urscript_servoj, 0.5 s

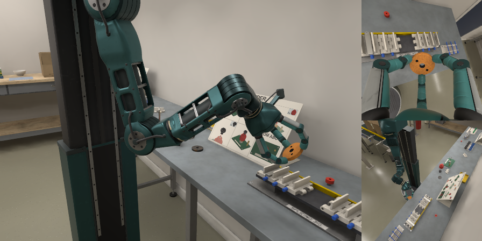R joints -33 6 121 49 -92 77, 394 329 239, 48 51 -71, 73 -69 0, 50, tips 0 -33 152, 30 17 152, -29 17 152. Torso joints 833. Base. Camera 717 -291 517, -75 59 -30, 62 79 0
servoj([-0.5701, 0.1067, 2.1179, 0.8568, -1.6071, 1.3511])
rq_move(168)
set_thumb([0.000, -0.033, 0.152])
set_index([0.030, 0.017, 0.152])
set_middle([-0.029, 0.017, 0.152])
set_torso([0.833])
set_base([0.000, 0.000, 0.0000])

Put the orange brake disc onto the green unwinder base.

servoj([-0.5702, 0.1061, 2.1190, 0.8562, -1.6067, 1.3511])
rq_move(194)
set_thumb([0.000, -0.006, 0.141])
set_index([-0.001, 0.002, 0.137])
set_middle([0.002, -0.003, 0.135])
set_base([-0.142, 0.000, 0.0017])
